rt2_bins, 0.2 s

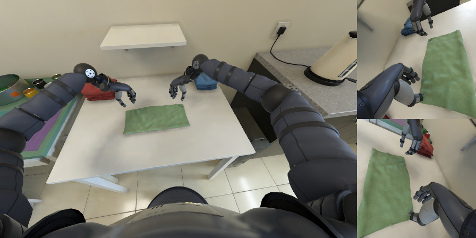R 622 -35 90, -12 -1 -99, 50 86 -7, 35, tips 15 22 124, 21 72 125, 4 72 125, -13 72 122, -28 74 110. L 598 233 90, -12 -1 -99, -64 76 7, 34, tips 15 -22 124, 21 -71 126, 4 -71 125, -12 -72 122, -28 -74 109. Base. Camera 124 -5 551, 60 -4 -80, -7 -100 0

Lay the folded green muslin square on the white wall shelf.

0 127 128 129 128 124 129 162 128 128 128 128 128 128 128 128 128 128 128 128 128 128 128 127 128 129 128 125 128 164 128 128 128 128 128 128 128 128 128 128 128 128 128 128 128 128 128 128
